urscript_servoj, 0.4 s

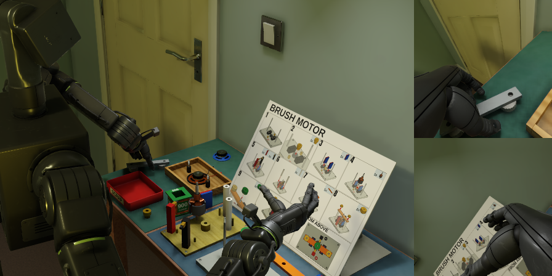R joints -6 53 -3 125 32 -6 117, 505 -220 250, 43 89 16, 90 -43 1, 81, tips 13 -10 103, 18 89 104, 3 90 105, -11 90 102, -24 88 86. L joints 80 78 -115 125 24 -79 152, 436 390 25, 39 -9 -92, -24 -97 -1, 30, tips 13 -10 105, 12 -68 105, 5 -37 62, -9 -35 55, -18 -32 50. Torso joints 671. Base. Camera -99 -1059 884, 40 80 -45, 90 -45 0
servoj([-0.0993, 0.9166, -0.0512, 2.1732, 0.5572, -0.0999, 2.0339]) # right
rq_move(0) # right
set_thumb([0.013, -0.010, 0.103]) # right
set_index([0.018, 0.089, 0.104]) # right
set_middle([0.003, 0.090, 0.105]) # right
set_ring([-0.011, 0.090, 0.102]) # right
set_little([-0.024, 0.088, 0.086]) # right
servoj([1.4010, 1.3527, -2.0083, 2.1807, 0.4123, -1.3726, 2.6540]) # left
rq_move(160) # left
set_thumb([0.013, -0.010, 0.105]) # left
set_index([0.012, -0.068, 0.105]) # left
set_middle([0.005, -0.037, 0.062]) # left
set_ring([-0.009, -0.035, 0.055]) # left
set_little([-0.018, -0.032, 0.050]) # left
set_torso([0.671])
set_base([0.000, 0.000, 0.0000])

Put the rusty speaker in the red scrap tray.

servoj([1.4532, 1.3981, -1.9594, 2.2412, 0.4665, -1.4014, 2.5748]) # left
set_thumb([0.013, -0.009, 0.105]) # left
set_ring([-0.009, -0.034, 0.055]) # left
set_little([-0.017, -0.032, 0.049]) # left
set_base([0.000, 0.000, 0.0004])
